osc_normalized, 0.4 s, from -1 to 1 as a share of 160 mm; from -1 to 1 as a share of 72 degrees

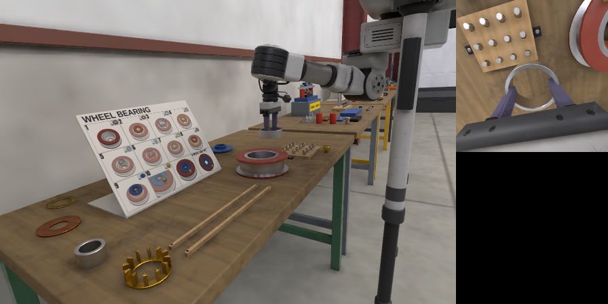R 596 -34 110, 2 0 -100, 0 100 0, 63. Base. Camera 93 1005 324, 56 -79 -25, -82 -56 -7

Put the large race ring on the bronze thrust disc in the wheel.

[-0.167, 0.565, -0.003, 0.005, 0.001, -0.001, -0.21, 0.000, 0.000, 0.000]
